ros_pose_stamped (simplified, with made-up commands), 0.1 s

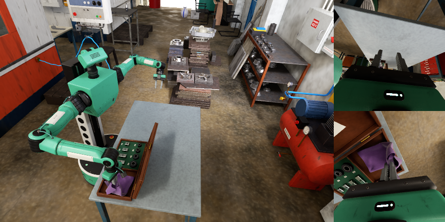R 578 -551 915, 0 -4 -100, -7 -100 4, 3. L 402 421 952, 15 -56 -81, 97 26 -1, 41. Base. Camera 1045 -1007 1899, -28 74 -62, 92 38 4
right_pose: {position: {x: 0.5784, y: -0.5513, z: 0.9152}, orientation: {x: 0.999, y: -0.034, z: 0.001, w: 0.019}}
right_gripper: {position: 0.0032}
left_pose: {position: {x: 0.4022, y: 0.4212, z: 0.9522}, orientation: {x: 0.579, y: 0.756, z: -0.188, w: 0.242}}
left_gripper: {position: 0.0409}
base: {forward: 0.0000, left: 0.0000, turn_left: 0.000}

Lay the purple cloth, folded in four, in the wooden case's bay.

right_pose: {position: {x: 0.5758, y: -0.5269, z: 0.9106}, orientation: {x: 0.997, y: 0.027, z: 0.004, w: 0.069}}
right_gripper: {position: 0.0046}
left_pose: {position: {x: 0.4023, y: 0.4214, z: 0.9523}, orientation: {x: 0.579, y: 0.756, z: -0.189, w: 0.242}}
